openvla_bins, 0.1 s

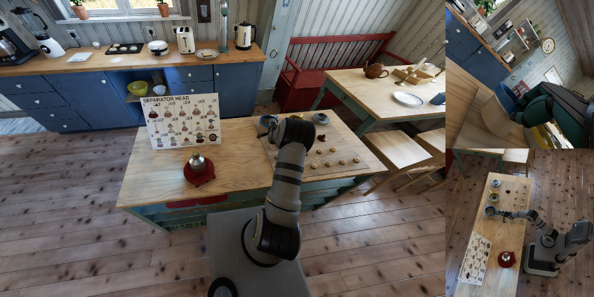R 286 -135 911, 11 12 99, 18 -98 9, 0, tips 13 33 104, 17 45 105, 3 46 105. Base. Head -8 52. Camera 725, 0 -62 -79

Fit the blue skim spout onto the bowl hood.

128 128 128 128 128 128 0 128 128 128 128 128 128 128 128 128 128 128 128 128 128
